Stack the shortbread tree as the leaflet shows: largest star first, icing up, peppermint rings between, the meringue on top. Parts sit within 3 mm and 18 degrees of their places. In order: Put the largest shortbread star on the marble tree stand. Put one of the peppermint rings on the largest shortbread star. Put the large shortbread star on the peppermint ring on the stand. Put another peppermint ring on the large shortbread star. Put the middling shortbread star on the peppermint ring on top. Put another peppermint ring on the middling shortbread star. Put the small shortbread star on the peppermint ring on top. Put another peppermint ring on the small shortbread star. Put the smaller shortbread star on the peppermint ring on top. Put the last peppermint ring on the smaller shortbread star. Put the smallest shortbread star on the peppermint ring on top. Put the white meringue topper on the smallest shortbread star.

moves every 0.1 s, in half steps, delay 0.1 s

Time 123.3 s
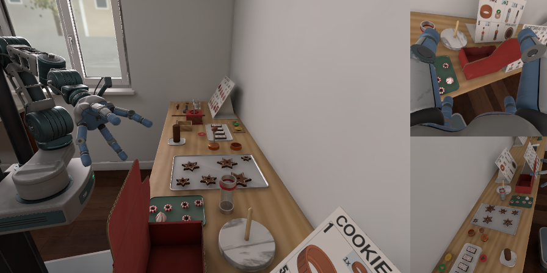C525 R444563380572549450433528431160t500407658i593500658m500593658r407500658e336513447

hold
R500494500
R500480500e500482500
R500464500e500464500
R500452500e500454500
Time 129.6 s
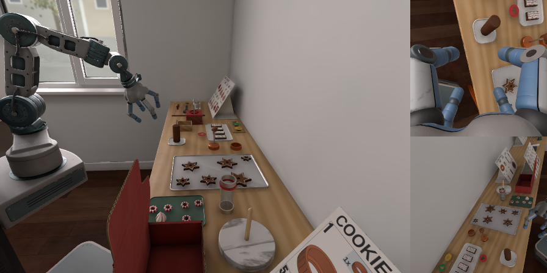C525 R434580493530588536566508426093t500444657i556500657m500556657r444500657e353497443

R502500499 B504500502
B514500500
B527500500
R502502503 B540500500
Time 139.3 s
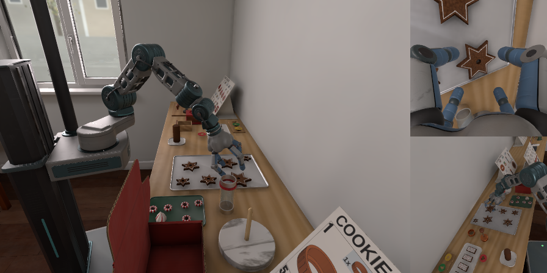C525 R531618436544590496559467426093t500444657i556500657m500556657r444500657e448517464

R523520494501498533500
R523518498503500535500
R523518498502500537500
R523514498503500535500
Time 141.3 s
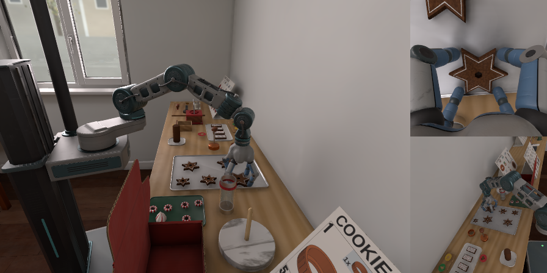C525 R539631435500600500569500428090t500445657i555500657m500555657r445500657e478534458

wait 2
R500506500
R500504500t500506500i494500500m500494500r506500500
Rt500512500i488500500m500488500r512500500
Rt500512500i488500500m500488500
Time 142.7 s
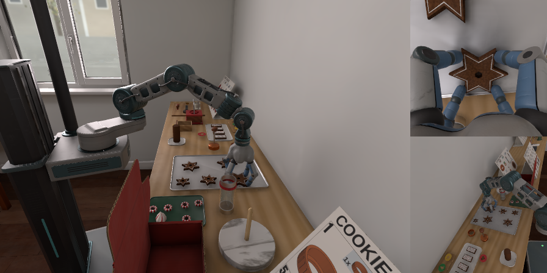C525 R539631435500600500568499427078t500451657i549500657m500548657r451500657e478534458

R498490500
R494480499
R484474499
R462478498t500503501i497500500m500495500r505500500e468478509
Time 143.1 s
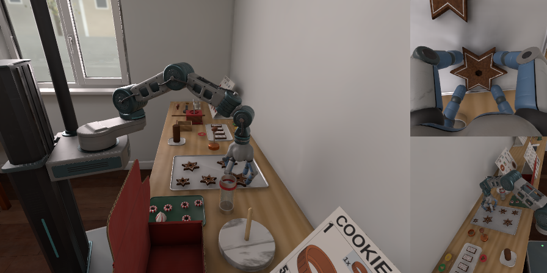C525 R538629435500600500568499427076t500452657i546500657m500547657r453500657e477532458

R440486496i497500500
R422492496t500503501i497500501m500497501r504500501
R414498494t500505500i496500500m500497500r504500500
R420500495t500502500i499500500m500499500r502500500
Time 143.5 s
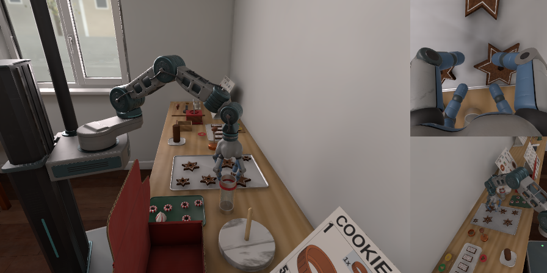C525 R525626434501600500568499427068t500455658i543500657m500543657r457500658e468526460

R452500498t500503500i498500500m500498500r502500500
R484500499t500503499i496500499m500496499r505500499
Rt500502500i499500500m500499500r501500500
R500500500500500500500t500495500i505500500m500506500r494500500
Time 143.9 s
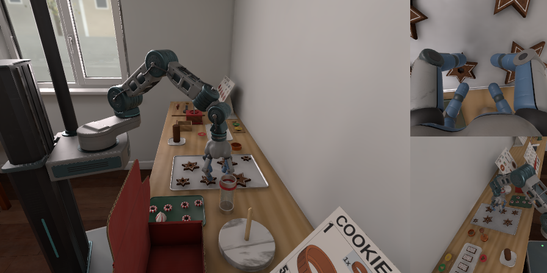C525 R516626434501600500568499427061t500459657i540500657m500540657r461500657e461521461

Rt500484501i517500501m500517501r482500501
Rt500485500r484500500
hold
hold
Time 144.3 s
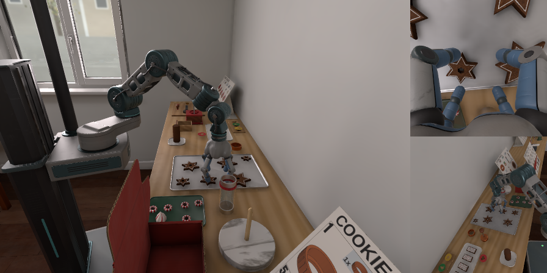C525 R516626434501600500568499427090t500445658i554500658m500554658r446500658e461521461

hold
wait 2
R500496500500500498500
R502490500499500494500
R502486502498500488500
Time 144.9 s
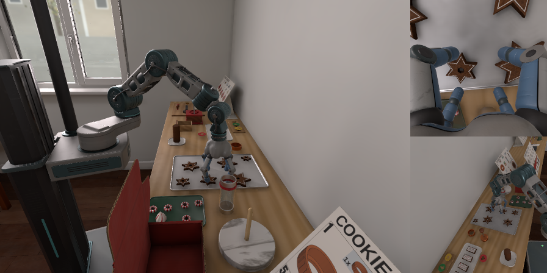C525 R516626434502600500568498427094t500443657i556500658m500556658r444500657e461521461

R501484504499500480500
R504484503498500473500
R506484503497500469500
R508486503497500465500
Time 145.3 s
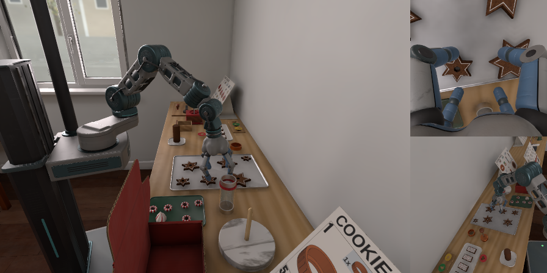C525 R517623435517598498567486427094t500443657i556500658m500556658r444500657e454517463

R506486503497500465500
R504488503497500467500
R504488503498500471500
R504492503499500480500
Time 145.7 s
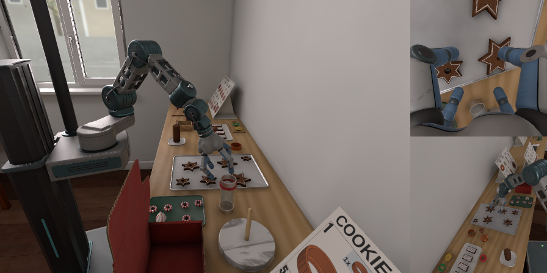C525 R519620435540591495562469428094t500443657i556500658m500556658r444500657e445514464

R502496500498500486500
R502498500
hold
hold
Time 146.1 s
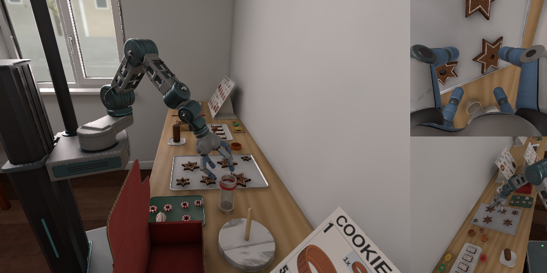C525 R520618435548587495559463428094t500443657i556500658m500556658r444500657e442513464

hold
R506502499501500504500
R512504500501500508500
R522508500501500516500
R531510499502500525500
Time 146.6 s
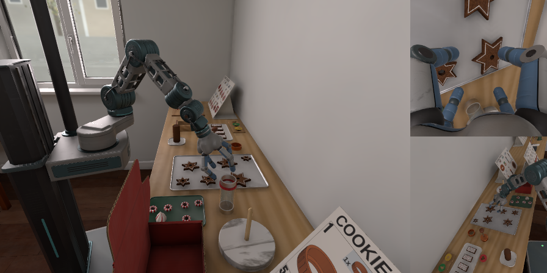C525 R521619435546589495560465428094t500443657i556500658m500556658r444500657e443513464

R541512498503500529500
R545514499503500531500
R545514499503500533500
R545514499503500533500
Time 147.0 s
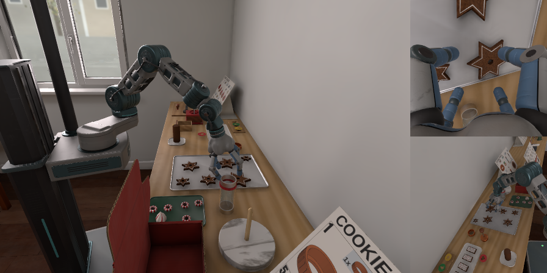C525 R528621435528596497565479427094t500443657i556500658m500556658r444500657e456518462

R543514497503500531500
R537512498502500527500
R526510500501500518500
R516506501502500511500
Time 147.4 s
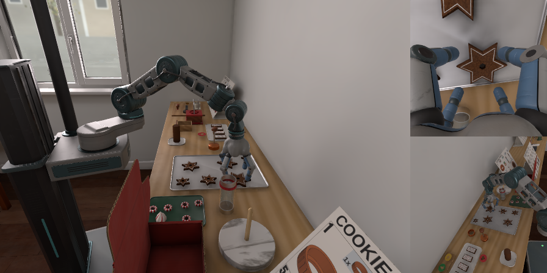C525 R536624435505600499568496427094t500443657i556500658m500556658r444500657e472527459

R508502499501500506500
R502500498
hold
hold
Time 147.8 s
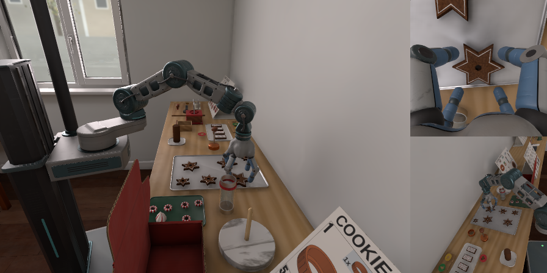C525 R538625435499600500568501427094t500443657i556500658m500556658r444500657e477530457

hold
R500506502t500502500i496500500m500496500r504500500
R500512502t500504500i494500500m500495500r506500500
R500518502t500502500i497500500m500497500r503500500e502516502
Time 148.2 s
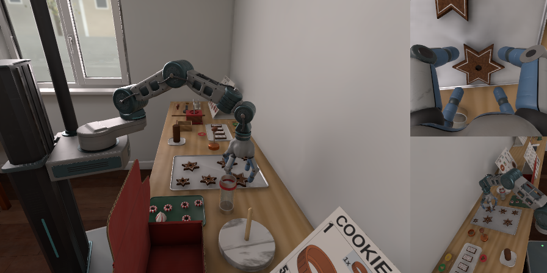C525 R538626435500600500568500427093t500444657i556500658m500556658r444500657e477530458

R500520500i501500500m500501500r499500500
R500522502t500499500r497500500
R500520500
R500514500
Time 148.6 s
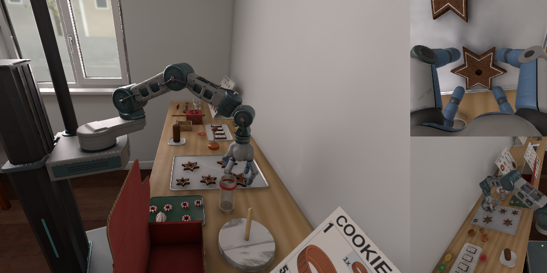C525 R538630435500600500568500427089t500446657i554500658m500554658r446500657e477533458

R500508500
hold
Rm500501500
Ri501500500
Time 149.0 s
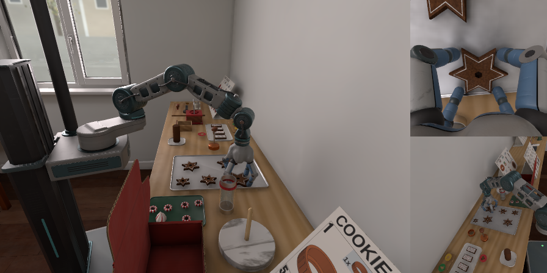C525 R538631435500600500568500427089t500445657i554500658m500554658r445500657e478534458

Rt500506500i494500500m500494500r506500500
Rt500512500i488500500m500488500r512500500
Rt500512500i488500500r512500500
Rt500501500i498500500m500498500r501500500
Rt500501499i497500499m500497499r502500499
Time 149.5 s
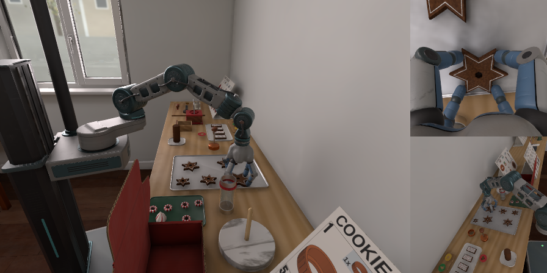C525 R538631435500600500568500427077t500452657i549500658m500549657r451500657e478534458

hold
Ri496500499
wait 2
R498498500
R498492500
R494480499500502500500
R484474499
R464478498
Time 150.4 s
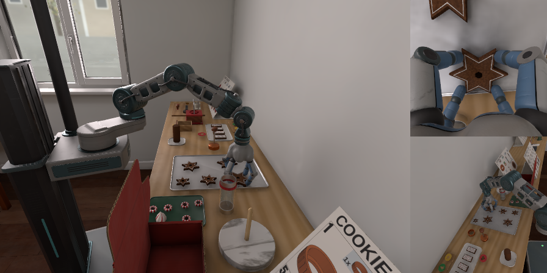C525 R538630435500600500568500426077t500452657i549500657m500548657r451500657e477532458

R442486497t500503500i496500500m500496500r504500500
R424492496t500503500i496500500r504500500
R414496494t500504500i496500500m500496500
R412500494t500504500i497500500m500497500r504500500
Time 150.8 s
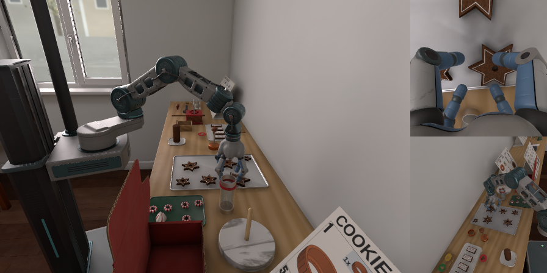C525 R527626435500600500568500426069t500456657i544500657m500544657r456500657e469525460

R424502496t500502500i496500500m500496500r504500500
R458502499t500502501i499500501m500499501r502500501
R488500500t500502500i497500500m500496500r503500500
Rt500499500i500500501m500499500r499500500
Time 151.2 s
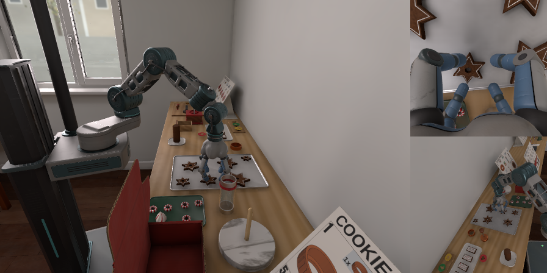C525 R512626434501600500568500426062t500459657i540500657m500540657r459500657e459519461

R500500500500500500500t500494500i507500500m500507500r494500500
Rt500484500i517500500m500518500r483500500
Rm500516500
Rt500491500
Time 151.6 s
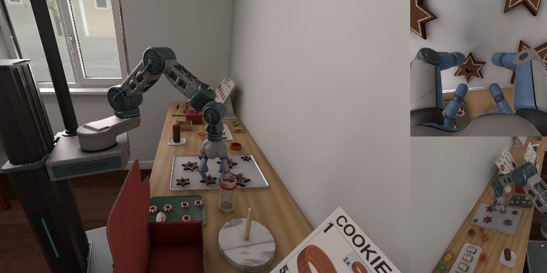C525 R512626434500600500568500426074t500453657i546500658m500546658r454500657e459519461

Rr496500500
Ri502500500
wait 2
R500496500500500498500
R502490500499500494500
